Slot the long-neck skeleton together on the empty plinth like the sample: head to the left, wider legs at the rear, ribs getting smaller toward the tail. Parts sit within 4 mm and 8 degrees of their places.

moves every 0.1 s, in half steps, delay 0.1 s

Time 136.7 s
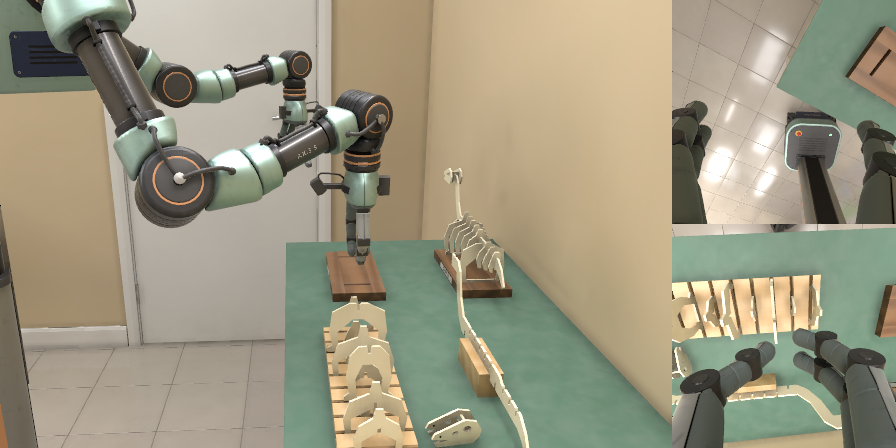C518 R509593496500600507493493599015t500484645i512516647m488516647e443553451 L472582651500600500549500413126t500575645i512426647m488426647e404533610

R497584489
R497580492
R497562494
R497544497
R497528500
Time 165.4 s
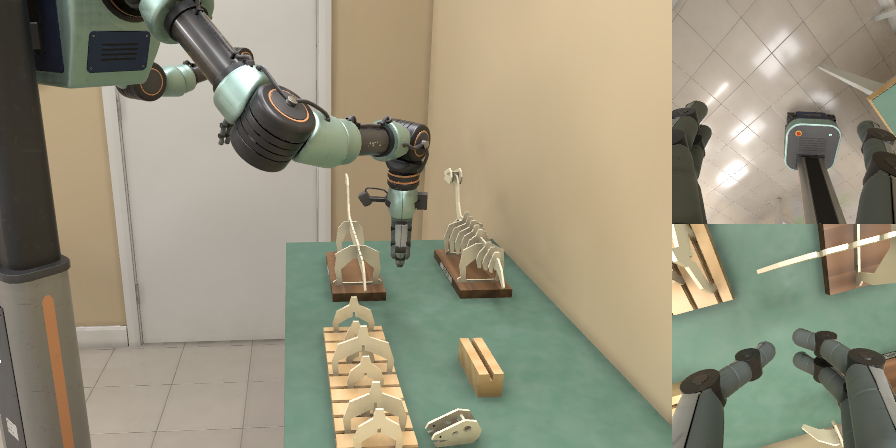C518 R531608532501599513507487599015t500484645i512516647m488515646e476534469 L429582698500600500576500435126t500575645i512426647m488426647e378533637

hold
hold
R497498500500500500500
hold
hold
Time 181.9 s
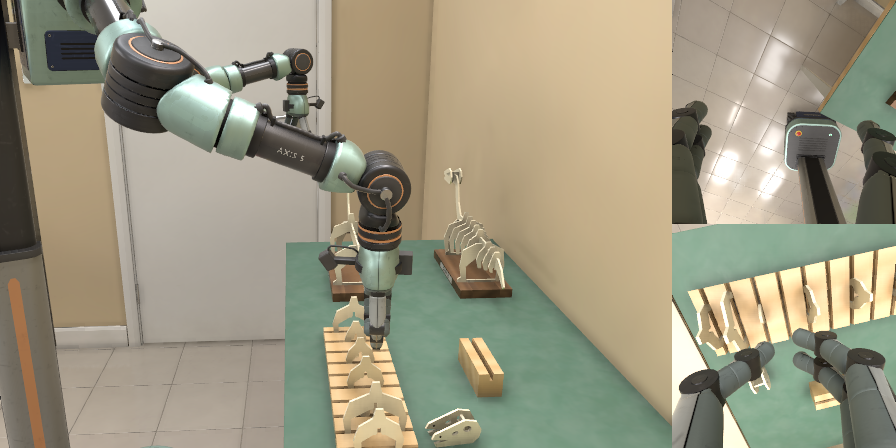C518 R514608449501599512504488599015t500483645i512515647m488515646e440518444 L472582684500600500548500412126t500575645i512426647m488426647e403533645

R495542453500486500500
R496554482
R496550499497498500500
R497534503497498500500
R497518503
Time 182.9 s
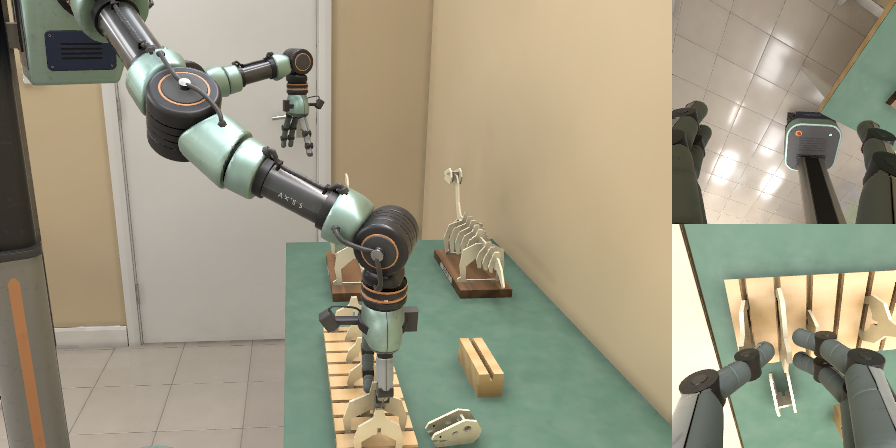C518 R514622437499599512492488599015t500483645i512515647m488515646e447529457 L472582684500600500548500412126t500575645i512426647m488426647e403533645

R496496501
R494496503
hold
R497496503
hold
Rt500502500i500497500m500498500
R494496503t500504500i500495500m500495500
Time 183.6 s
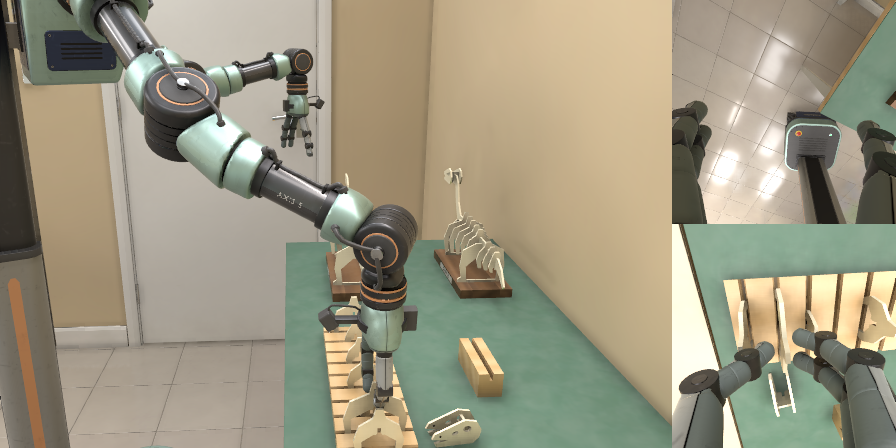C518 R514621438499599512492488599015t500483645i512515647m488515646e447529456 L472582684500600500548500412126t500575645i512426647m488426647e403533645

R493496504501500499500i500495500
Rt500504500i500495500m500495500
Rt500504500i500495500m500495500
Rt500504500i500495500m500495500
Rt500504500i500495500m500495500
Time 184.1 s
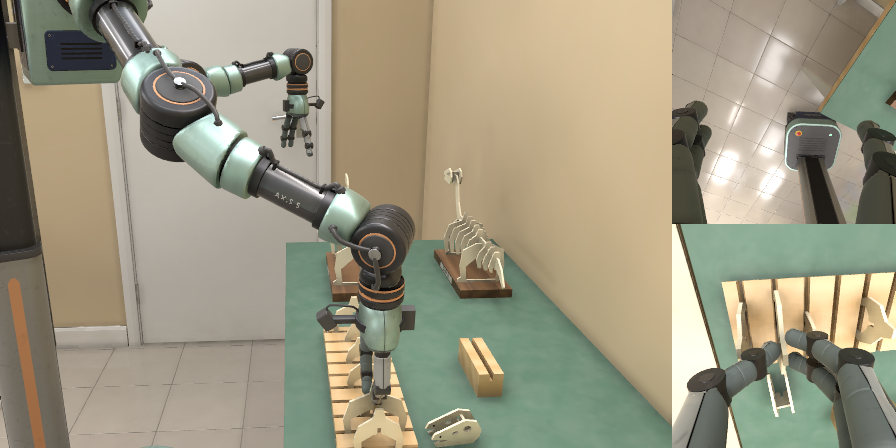C518 R513621438500599513492487599003t500489645i512509647m488509647e445529455 L472582684500600500548500412126t500575645i512426647m488426647e403533645

R496496501t500502499i500498499m500498499
Rt500510495i500492496m500493496
R497484500t500517491i500487493m500487493
R497466500t500520489i500484492m500485492
R497452514
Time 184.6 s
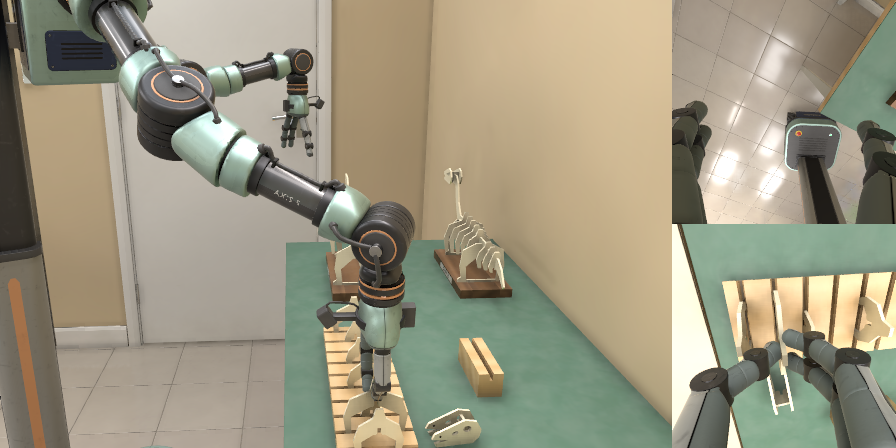C518 R513619438500599513492487599000t500491645i512506646m488506646e445528454 L472582684500600500548500412126t500575645i512426647m488426647e403533645

R495446537
R495446571
R495452599
R494458615
R494460623
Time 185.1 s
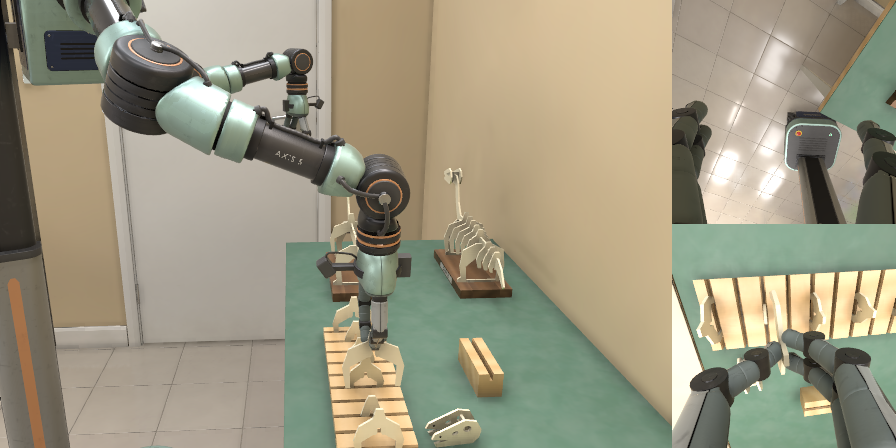C518 R513607455500599512492488599000t500491644i512506646m488506646e440518444 L472582684500600500548500412126t500575645i512426647m488426647e403533645

R494464623
R495470624
R494474623
R495476622
R495476624
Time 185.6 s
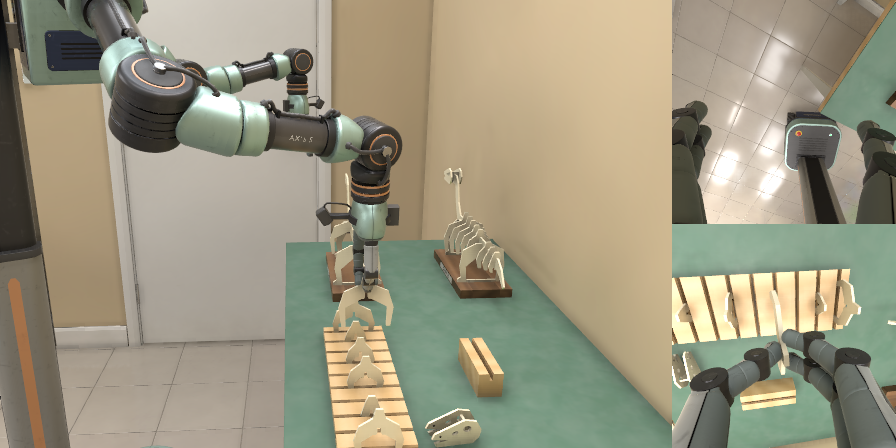C518 R512599488500599512492488599000t500491644i512506646m488506646e439524448 L472582684500600500548500412126t500575645i512426647m488426647e403533645

R495476624
R495476624
R497478626
R494480623
R494482626
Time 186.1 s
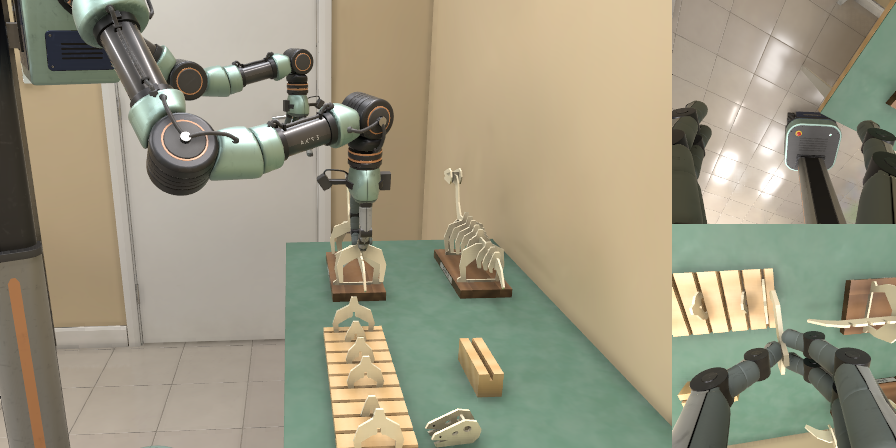C518 R511594521500599513493487599000t500491644i512506646m488506646e442545472 L472582684500600500548500412126t500575645i512426647m488426647e403533645

R495482622
R494482626
R495484624
R496484627
R495492622
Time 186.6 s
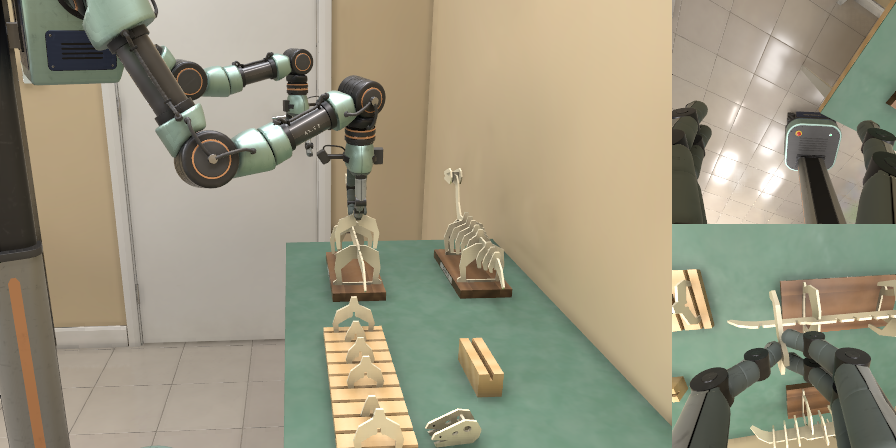C518 R510590554499599513493487599000t500491644i512506646m488506646e443555508 L472582684500600500548500412126t500575645i512426647m488426647e403533645

R495502624
R495516622
R497528620
R497536606
R497536586
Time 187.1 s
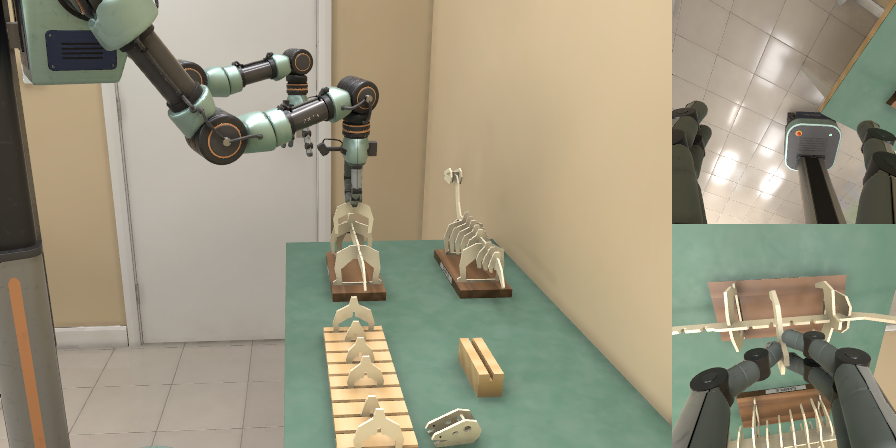C518 R509594588499599512492488599000t500491644i512506646m488506646e442549537 L472582685500600500548500412126t500575645i512426647m488426647e403533645

R496534552
R497532520
R499522501
R499508496
hold
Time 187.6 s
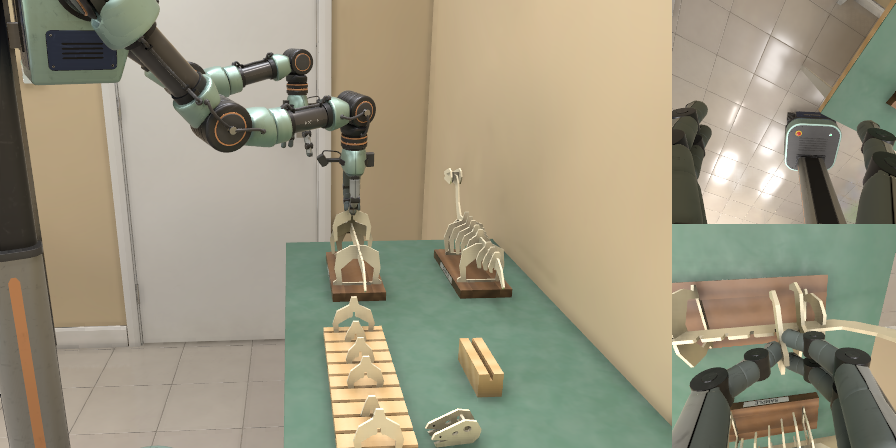C518 R509602598500599512492488599000t500491644i512506646m488506646e443545545 L472582685500600500548500412126t500575645i512426647m488426647e403533645

hold
hold
hold
R499498496
R500500494
hold
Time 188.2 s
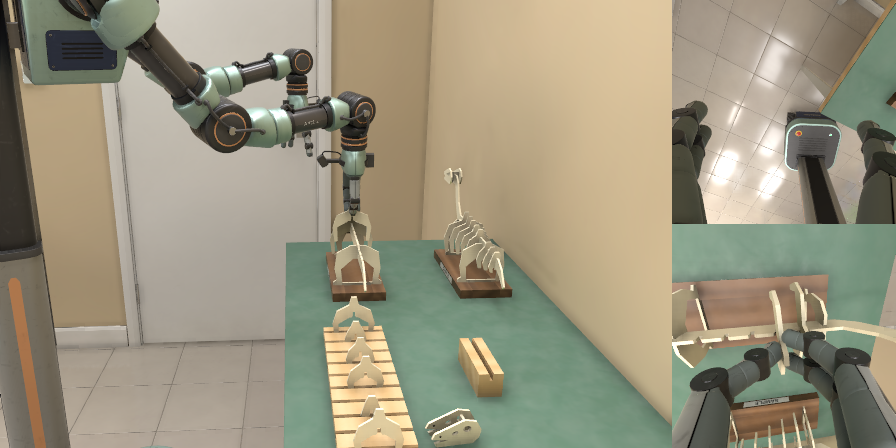C518 R509602597500599513492488599000t500491644i512506646m488506646e443545545 L472582685500600500548500412126t500575645i512426647m488426647e403533645

hold
hold
R499504499507502499500
R499510499513502498500
R497518497510502498500
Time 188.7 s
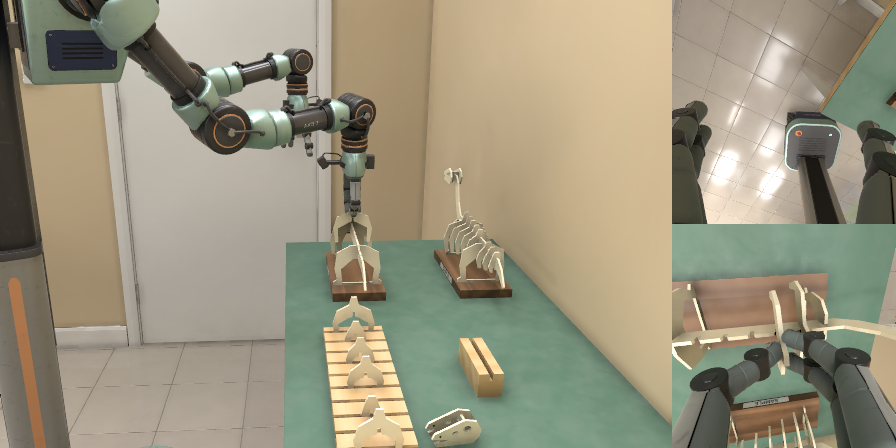C518 R509603597500599516493484599000t500491644i512506646m488506646e442545544 L472582685500600500548500412126t500575645i512426647m488426647e403533645

R499520499
R497522497
R499516499
R497510500
R499504499t500518491i500484492m500486494
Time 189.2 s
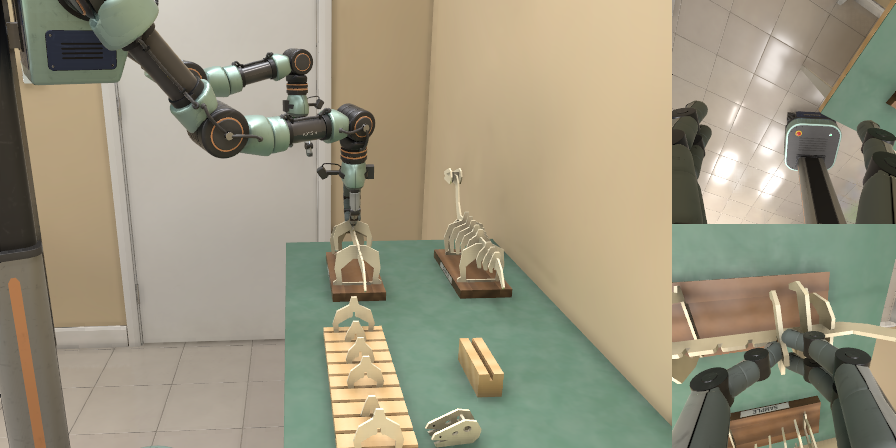C518 R509608597501598518494482598000t500491644i512506646m488506646e442547542 L472582685500600500548500412126t500575645i512426647m488426647e403533645

hold
hold
Rt500509496i500492496m500493497
R499496499t500499500i500499500m500500499
R499494499t500498500i500501500m500501500
R499492499t500498500i500503500m500502500
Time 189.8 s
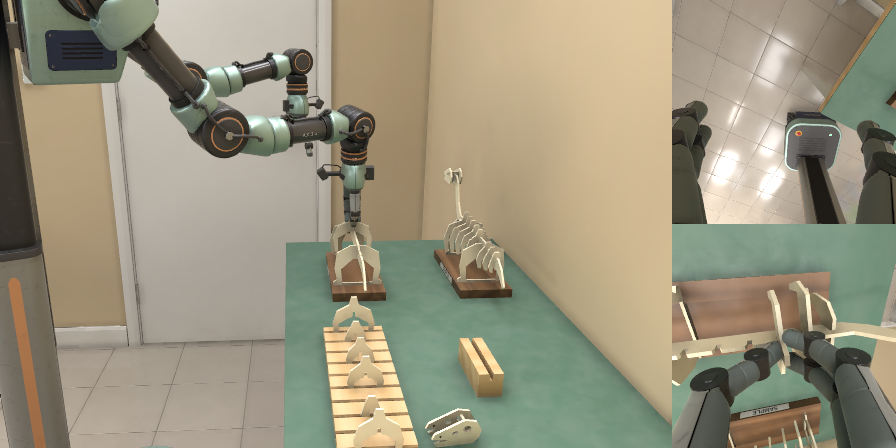C518 R509609597501598518494482598000t500490645i512507646m488507646e442547542 L472582685500600500548500412126t500575645i512426647m488426647e403533645

R497480497t500497500i500504500m500503500
R496470499500506500500t500495500i500507500m500506500
R497464500497536503500t500496500m500506500
R501464501494570509500
R508472500492596511500i500502500m500503500
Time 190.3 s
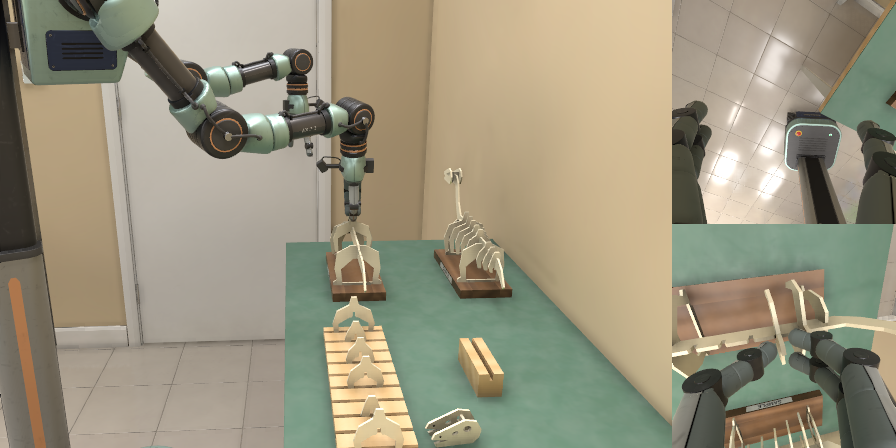C518 R509603597502598517504482598011t500485645i512513647m488513646e441547543 L472582685500600500548500412126t500575645i512426647m488426647e403533645

R517484500490608510500
R517494500490612510500t500499501i500501500
R514496500490612510500
R508498500492610511500
R504498499493602510500
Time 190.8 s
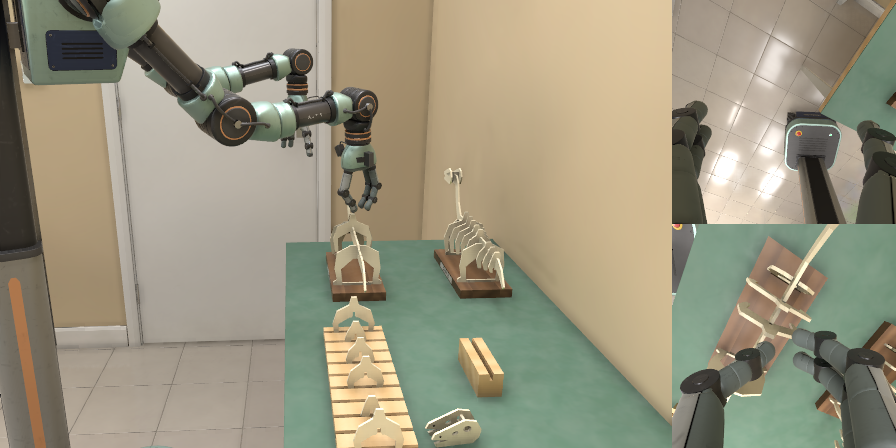C518 R513600597503600505584494553015t500483646i512515647m488515646e445541548 L472582685500600500548500412126t500575645i512426647m488426647e403533645

R500504497494564506500
R499510499
R496512499500504500500
R497510497
R497512497
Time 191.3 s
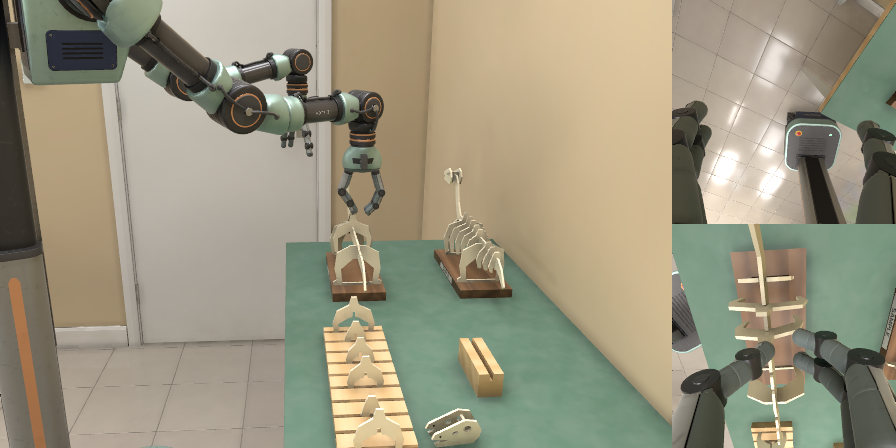C518 R514602598500600500600500507015t500483646i512515647m488515646e449537550 L472582685500600500548500412126t500575645i512426647m488426647e403533645

R497512497
hold
R497502497
hold
hold
R497484497
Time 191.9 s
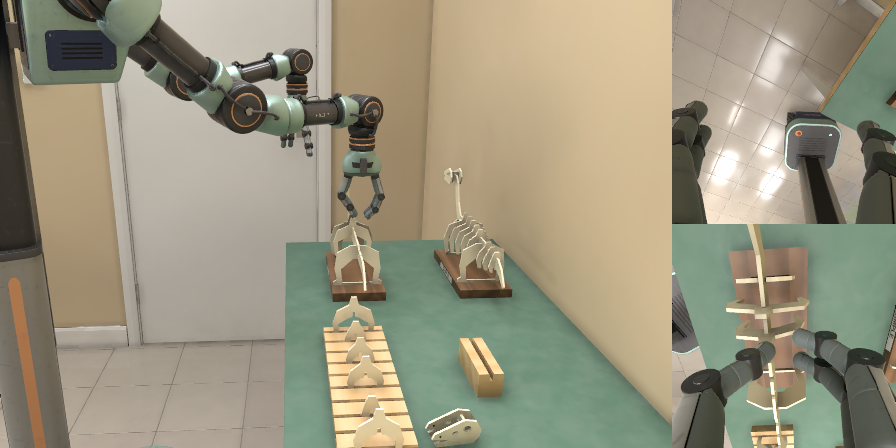C518 R514604597500600500600500507015t500484645i512515647m488515646e450537550 L472582685500600500548500412126t500575645i512426647m488426647e403533645

R497468492500498500500
R495466470501484499500
R492478442500470497500
R489494408501452496500
R488506384501440496500
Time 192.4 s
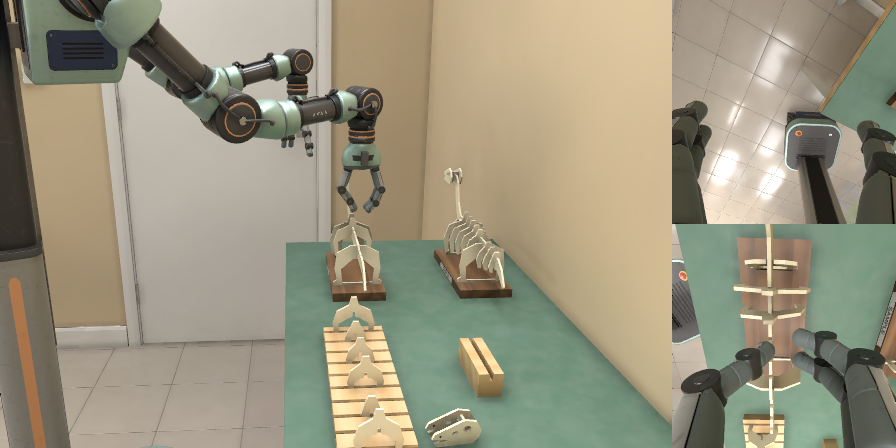C518 R513599592501600501598499518015t500483646i512515647m488515646e446542546 L472583685500600500548500412126t500575645i512426647m488426647e403533645

R488514373501434496500
R487516370501432496500
R487518370503430494500
R488518373504430496500
R487518370503430497500
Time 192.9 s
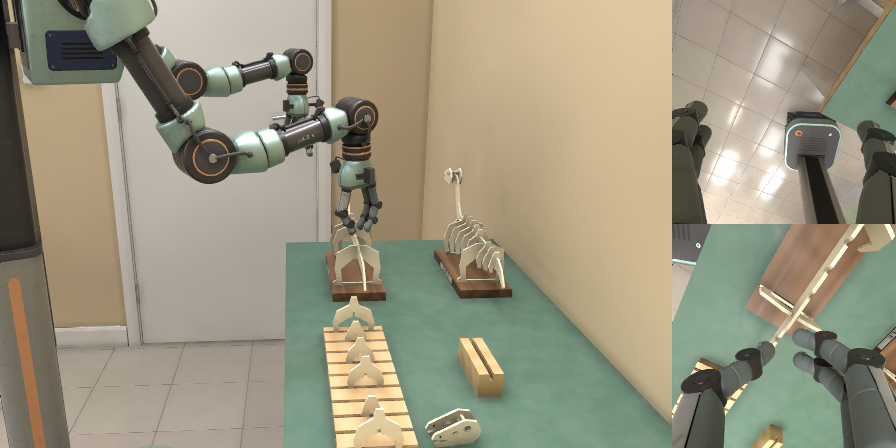C518 R511602559504600505571494570015t500483646i512516647m488515646e438556520 L472582684500600500548500412126t500575645i512426647m488426647e403533645

R489516374504432499500
R489520374504432499500
R489526377504434499500
R489532394504444499500
R491540418504456499500
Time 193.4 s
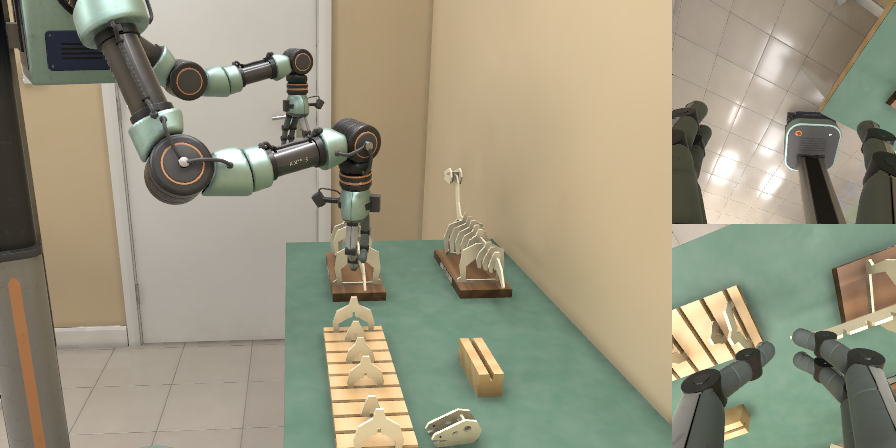C518 R508608525502599511515489598015t500483646i512516647m488515646e436554483 L472582684500600500548500412126t500575645i512426647m488426647e403533645

R494550455503474500500
R497556483500488500500
R497548497
R496532501
R497514500
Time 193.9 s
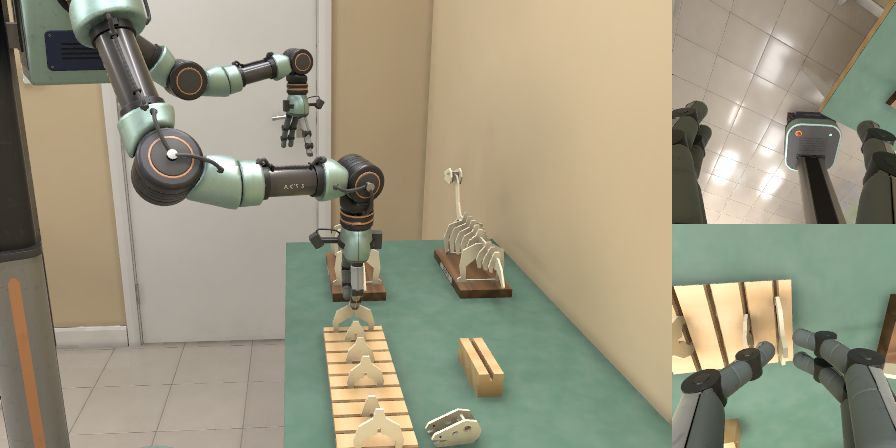C518 R507621514499599513493487599015t500483646i512516647m488515646e435552477 L472582684500600500548500412126t500575645i512426647m488426647e403533645

R497504500
hold
hold
hold
hold
hold
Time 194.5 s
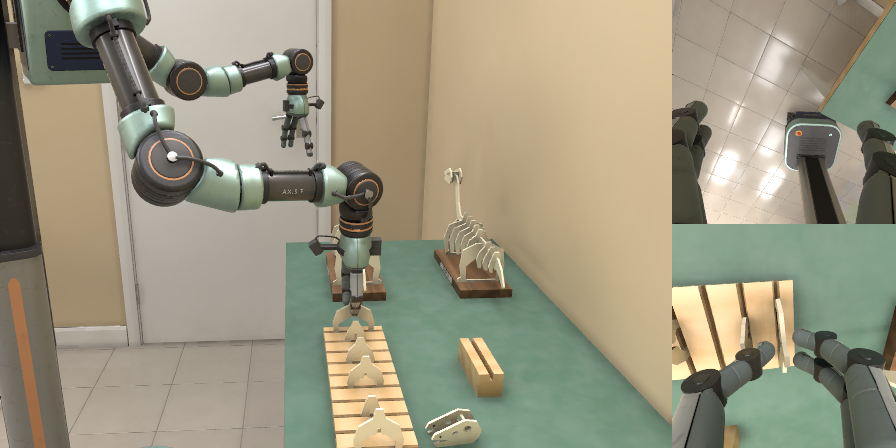C518 R507623514499599513493487599015t500483646i512516647m488515646e434552478 L472582684500600500548500412126t500575645i512426647m488426647e403533645

R497496503
hold
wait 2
Rt500506500i500495500m500496500
R499496499
Rt500506500i500495500m500496500
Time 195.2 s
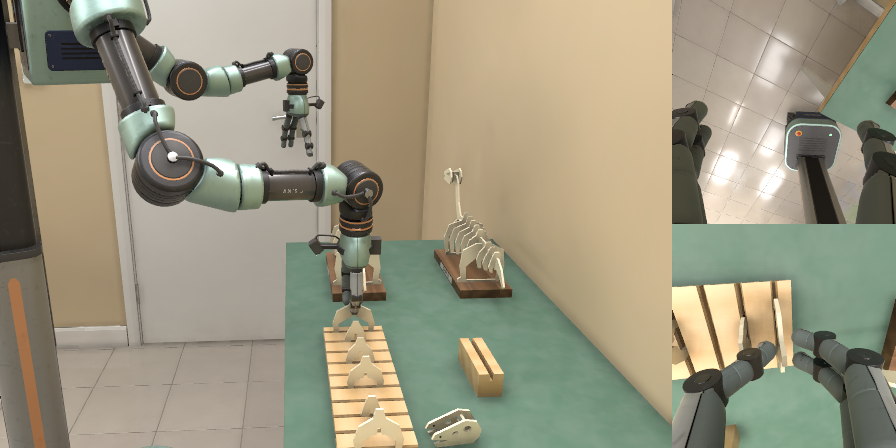C518 R507623514499599513493487599011t500486646i512514647m488514646e434552478 L472582684500600500548500412126t500575645i512426647m488426647e403533645

Rt500506500i500495500m500496500
R499498499t500506500i500495500m500496500
Ri500494500m500496501
Rt500502499i500498499m500499500
R499496501t500509495i500493496m500494497
R499482501t500517490i500487493m500489494
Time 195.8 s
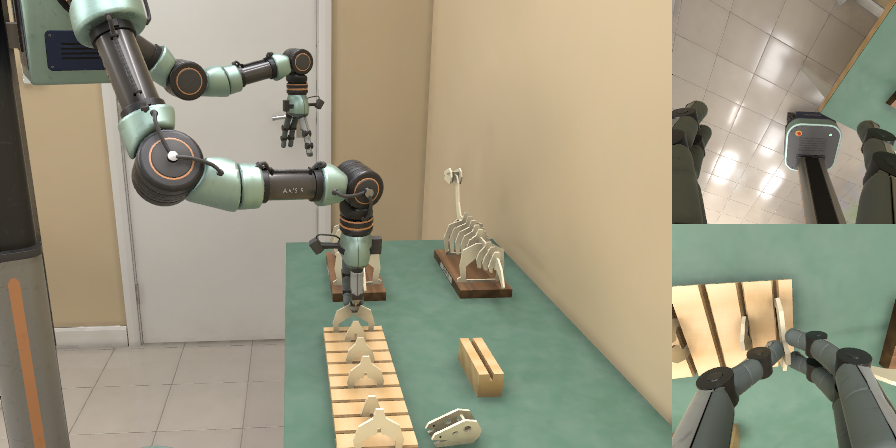C518 R507623514499599513493487599001t500491647i512509648m488510647e434552478 L472582684500600500548500412126t500575645i512426647m488426647e403533645

R499462504t500522487i500483491m500485492
R497438517t500521488i500483492
R499420538t500520489m500485493
R499406564
R499408581
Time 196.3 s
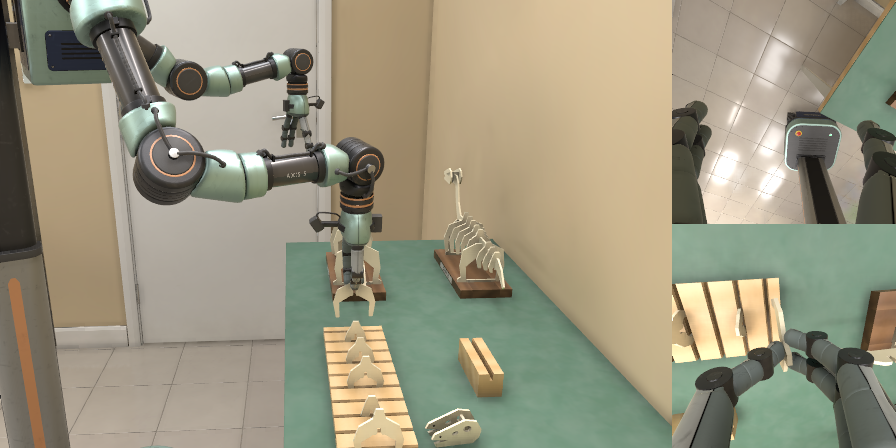C518 R508611518500599513493487599000t500494645i512508646m488509646e436551476 L472582684500600500548500412126t500575645i512426647m488426647e403533645

R502412598
R502428603
R502454615
R503478623
R501490630
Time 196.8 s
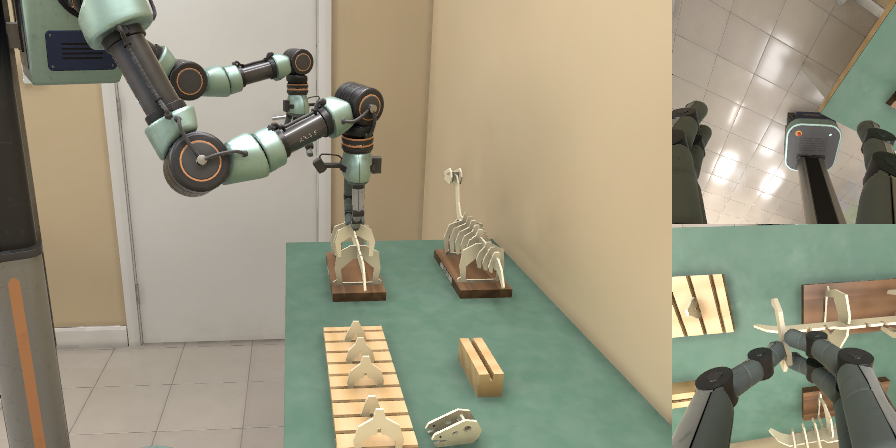C518 R509592543499599513493487599000t500494645i512508646m488509646e441555499 L472582684500600500548500412126t500575645i512426647m488426647e403533645

R501498630
R501512624
R503524620
R501532605
R501536585
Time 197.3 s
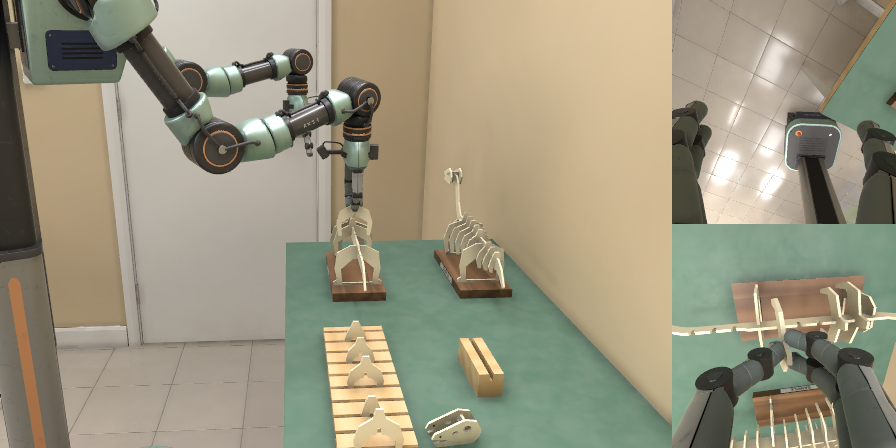C518 R509593578499599512493488599000t500494645i512508646m488509646e442551532 L472582685500600500548500412126t500575645i512426647m488426647e403533645

R500538545
R500534517
R499520501
hold
hold
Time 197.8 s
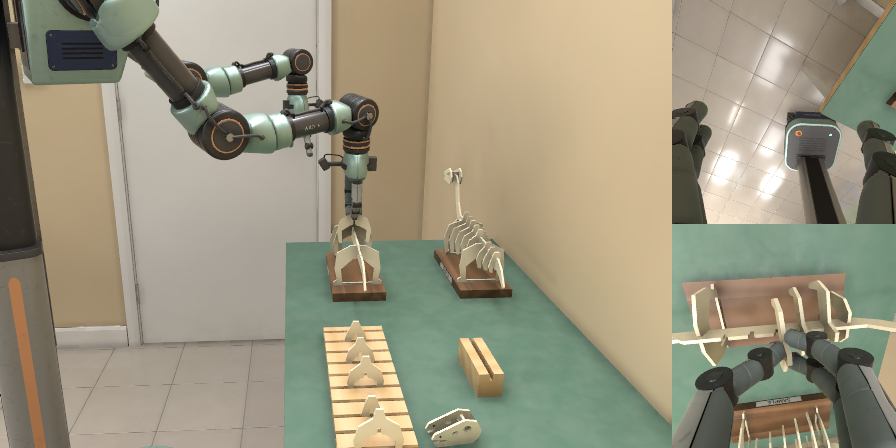C518 R510603590499599512493488599000t500494645i512508646m488509646e442547540 L472582685500600500548500412126t500575645i512426647m488426647e403533645

hold
hold
hold
R499498496
R497498494
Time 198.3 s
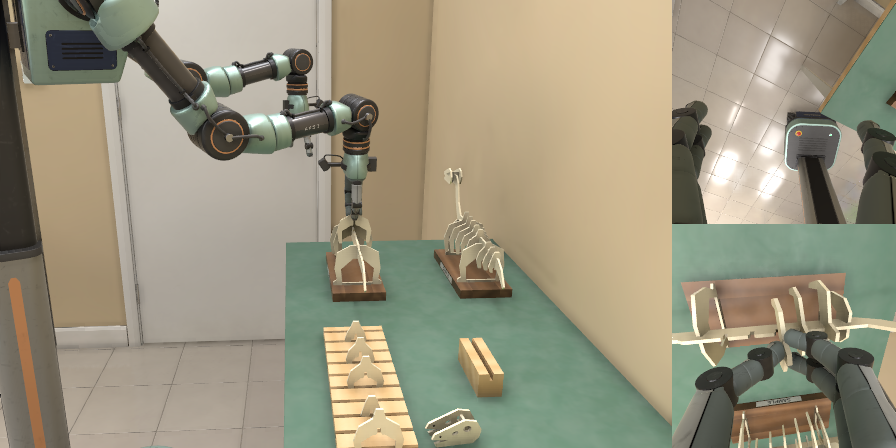C518 R510603590499599512493488599000t500494645i512508646m488509646e442548540 L472582685500600500548500412126t500575645i512426647m488426647e403533645

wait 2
R499498499
hold
R499500499501502499500
R499502496506502497500
R497504494510502498500
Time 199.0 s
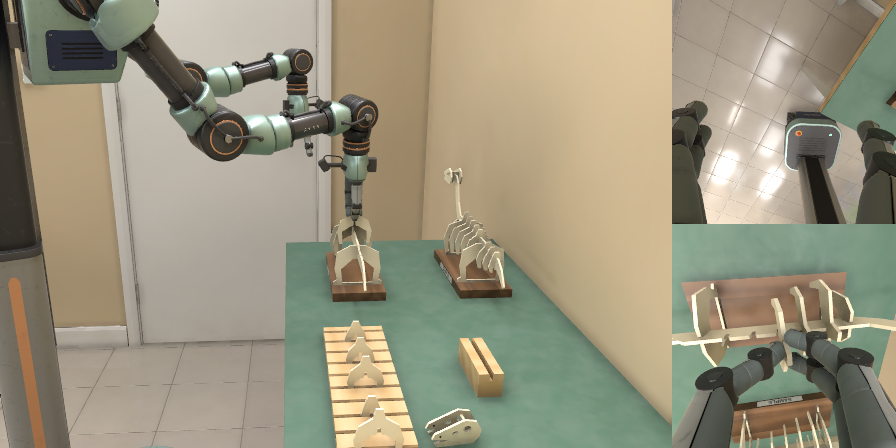C518 R510603590500599513494487599000t500494645i512508646m488509646e442548540 L472582685500600500548500412126t500575645i512426647m488426647e403533645

R497506494510502498500
R499510496507502499500
R497518497
R499520499
R499518499
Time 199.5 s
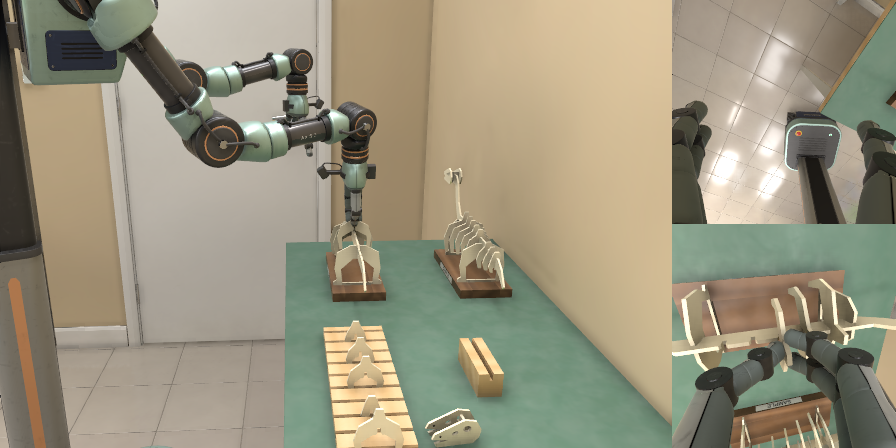C518 R509607589501598519495481598000t500494645i512508646m488509646e440550537 L472582684500600500548500412126t500575645i512426647m488426647e403533645

R499514499t500519490m500484492
hold
hold
hold
R499498499t500510496i500491497m500492497
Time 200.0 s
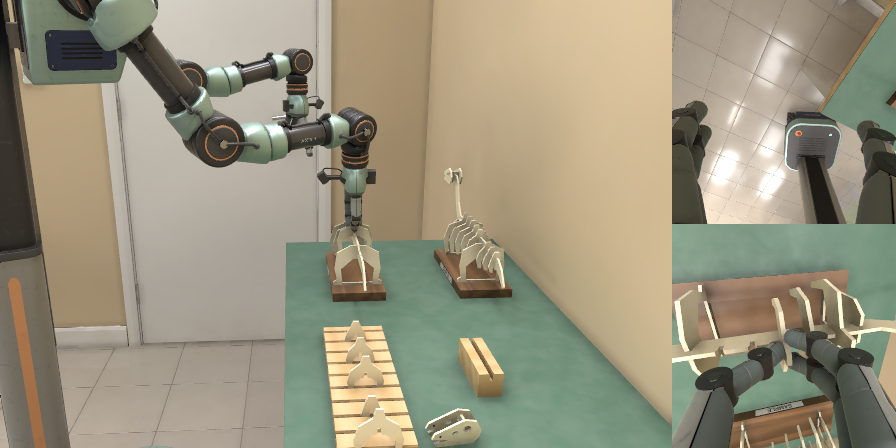C518 R510609589501598519495481598000t500493645i512508646m488509646e441550536 L472582685500600500548500412126t500575645i512426647m488426647e403533645

Rt500500499i500499500m500499500
R499496499t500499500i500501500m500501500
R499492499t500498500i500503500m500503500
R499482499t500497500i500504500m500504500
R499470499501506501500t500493500i500506500m500506500
R497466500499536504500i500504500m500504500
